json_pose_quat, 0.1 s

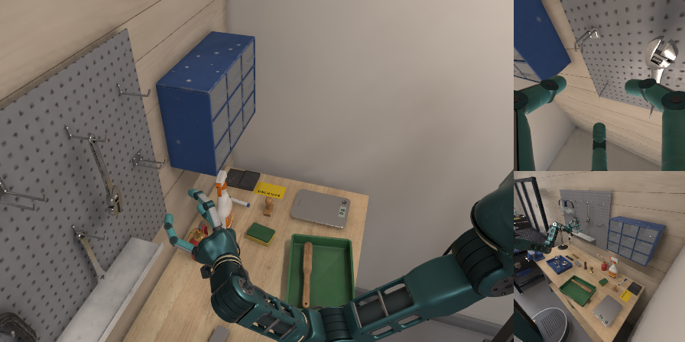R 683 15 541, 80 -53 28, 22 69 69, 79, tips 0 -54 153, 38 22 153, -38 22 153. Camera 350 552 1170, 23 -72 -65, -95 -31 0
{"arm": {"position": [0.683, 0.015, 0.541], "rotation": [0.796, 0.382, 0.462, 0.084], "gripper": 0.079, "thumb": [0.000, -0.054, 0.153], "index": [0.038, 0.022, 0.153], "middle": [-0.038, 0.022, 0.153]}}

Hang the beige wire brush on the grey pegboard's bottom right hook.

{"arm": {"position": [0.658, -0.011, 0.511], "rotation": [0.792, 0.466, 0.381, 0.105], "gripper": 0.068, "thumb": [0.000, -0.045, 0.153], "index": [0.034, 0.020, 0.153], "middle": [-0.034, 0.019, 0.153]}}
